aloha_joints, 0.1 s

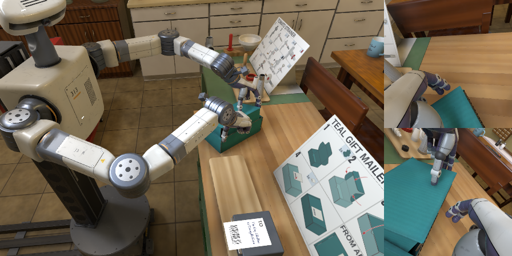R joints 78 16 -73 71 73 -59 11, 666 39 113, -2 11 -99, 73 68 6, 86, tips 15 -3 124, 24 98 125, 6 97 126, -9 41 66, -21 39 59. L joints 88 36 -88 79 58 -68 97, 727 192 123, 16 -37 -91, -77 -63 12, 86, tips 15 5 124, 23 -97 126, 6 -97 125, -10 -40 66, -22 -39 60. Torso joints 638. Base. Camera 622 -670 763, -12 74 -66, 99 13 -4
[1.533, 0.631, -1.542, 1.372, 1.017, -1.181, 1.690, 0.90, 0.015, 0.005, 0.124, 0.023, -0.097, 0.126, 0.006, -0.097, 0.125, -0.010, -0.040, 0.066, -0.022, -0.039, 0.060, 1.356, 0.285, -1.266, 1.247, 1.267, -1.022, 0.192, 0.89, 0.015, -0.003, 0.124, 0.024, 0.098, 0.125, 0.006, 0.097, 0.126, -0.009, 0.041, 0.066, -0.021, 0.039, 0.059, 0.638, 0.000, 0.000, 0.000]

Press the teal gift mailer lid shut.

[1.491, 0.638, -1.558, 1.382, 0.918, -1.076, 1.697, 0.86, 0.015, 0.001, 0.125, 0.023, -0.097, 0.126, 0.007, -0.097, 0.125, -0.010, -0.040, 0.066, -0.021, -0.039, 0.059, 1.377, 0.320, -1.243, 1.270, 1.296, -1.056, 0.174, 0.89, 0.015, -0.003, 0.124, 0.024, 0.097, 0.125, 0.006, 0.097, 0.126, -0.010, 0.041, 0.066, -0.021, 0.039, 0.059, 0.638, 0.000, 0.000, 0.000]
